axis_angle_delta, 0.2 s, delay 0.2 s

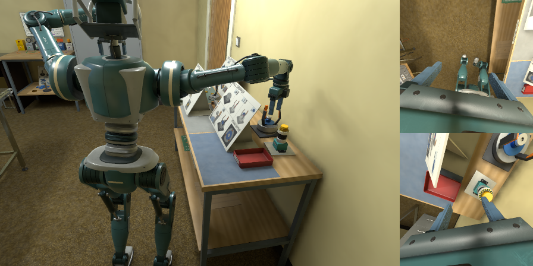R 208 -675 246, 1 -1 -100, 78 -62 1, 69. L 382 167 420, 0 0 -100, 0 -100 0, 110. Base. Camera -831 -373 684, 87 5 -50, 7 -100 3

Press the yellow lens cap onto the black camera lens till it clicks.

right position: -0.3 1.0 -0.2; rotation: 0.98 0.13 -0.14 0.5
left position: 0.0 -0.1 0.0
base: 0.0 0.0 0.0
